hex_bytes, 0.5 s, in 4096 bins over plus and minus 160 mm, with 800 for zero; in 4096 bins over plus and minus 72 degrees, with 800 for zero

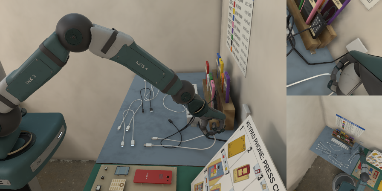R 200 542 669, 3 100 -8, 97 -1 25, 0, tips 18 39 107, 20 51 107, 6 45 63. Base. Camera 606, -5 46 89, 99 11 0

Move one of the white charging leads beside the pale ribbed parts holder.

7EA71242D8067FE7F0FF8800800800800800800800800800800800800
